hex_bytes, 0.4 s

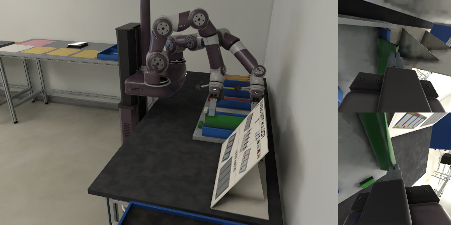R 207 595 1210, -17 79 -60, -21 -62 -76, 2. L 392 592 1161, -16 79 -60, -22 -62 -76, 2. Base. Camera 1567, 0 44 90, 100 0 0

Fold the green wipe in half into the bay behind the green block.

7FE6A378A7F87FB7FEF94806697785800800800FFF800800800
